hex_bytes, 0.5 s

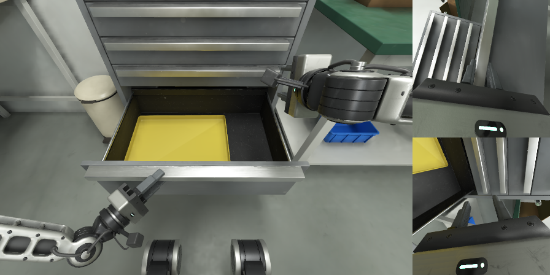R 190 246 380, 0 46 89, 0 -89 46, 51. L -124 439 227, 64 0 77, 0 100 0, 24. Base. Head 0 50. Camera 615, 0 77 64, 100 0 0

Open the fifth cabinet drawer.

80C81180681D81A7F48A081B8007E07FD7ED7FE748800800800800800
